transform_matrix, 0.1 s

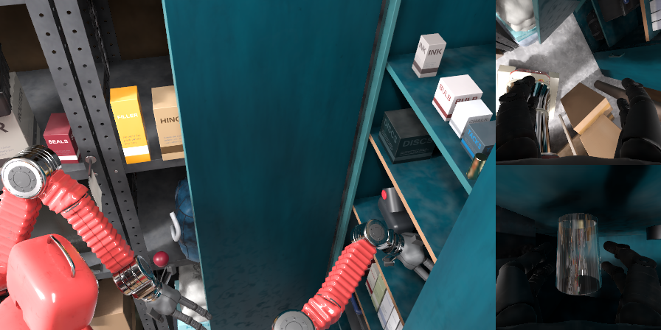R 818 -633 965, 45 -80 -40, 87 49 0, 78, tips 18 -47 147, 18 46 147, -18 46 147, -18 -46 147. L 340 -116 858, 23 -35 -91, 16 -91 39, 126, tips 18 74 147, 18 -74 147, -18 -74 147, -18 74 147. Camera -54 -607 2084, 56 39 -72, 57 -82 -1
right matrix: -0.198 0.870 0.452 0.818 0.349 0.493 -0.797 -0.633 -0.916 0.000 -0.401 0.965; gripper: 0.078; thumb: 0.018 -0.047 0.147; index: 0.018 0.046 0.147; middle: -0.018 0.046 0.147; ring: -0.018 -0.046 0.147
left matrix: 0.960 0.163 0.226 0.340 0.236 -0.907 -0.349 -0.116 0.148 0.389 -0.909 0.858; gripper: 0.126; thumb: 0.018 0.074 0.147; index: 0.018 -0.074 0.147; middle: -0.018 -0.074 0.147; ring: -0.018 0.074 0.147

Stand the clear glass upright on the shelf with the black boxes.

right matrix: -0.198 0.870 0.452 0.818 0.349 0.493 -0.797 -0.632 -0.916 0.000 -0.401 0.965; gripper: 0.074; thumb: 0.018 -0.043 0.147; index: 0.018 0.043 0.147; middle: -0.018 0.043 0.147; ring: -0.018 -0.043 0.147
left matrix: 0.960 0.164 0.226 0.340 0.236 -0.907 -0.350 -0.116 0.147 0.389 -0.909 0.858
